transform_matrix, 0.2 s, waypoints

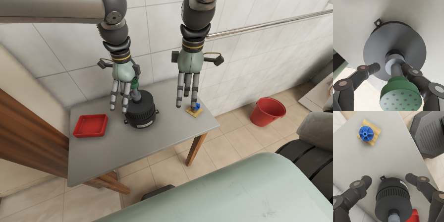R 444 -222 228, 0 0 -100, -90 44 0, 54, tips 0 -36 145, 23 103 129, 0 35 146, -23 103 129. L 524 -25 188, -1 0 -100, 80 -60 -1, 33, tips 0 30 146, 23 -103 129, 0 -21 146, -23 -103 129. Base. Camera 123 -31 558, 57 -20 -79, -33 -94 0
right matrix: -0.442 -0.897 0.001 0.444 -0.897 0.442 -0.003 -0.222 0.002 -0.003 -1.000 0.228; gripper: 0.054; thumb: 0.000 -0.036 0.145; index: 0.023 0.103 0.129; middle: 0.000 0.035 0.146; ring: -0.023 0.103 0.129
left matrix: 0.601 0.799 -0.007 0.524 0.799 -0.601 0.001 -0.025 -0.003 -0.006 -1.000 0.188; gripper: 0.033; thumb: 0.000 0.030 0.146; index: 0.023 -0.103 0.129; middle: 0.000 -0.021 0.146; ring: -0.023 -0.103 0.129
base: 0.000 0.000 0.000

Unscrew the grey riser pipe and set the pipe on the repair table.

right matrix: -0.441 -0.897 -0.002 0.446 -0.897 0.441 -0.015 -0.218 0.015 -0.005 -1.000 0.227; thumb: 0.000 -0.037 0.145; index: 0.023 0.104 0.129; middle: 0.000 0.035 0.147; ring: -0.023 0.104 0.129
left matrix: 0.591 0.806 -0.009 0.539 0.806 -0.591 0.001 -0.024 -0.004 -0.008 -1.000 0.186; gripper: 0.025; thumb: 0.000 0.023 0.145; index: 0.023 -0.102 0.130; middle: 0.000 -0.021 0.147
base: 0.000 0.000 0.003
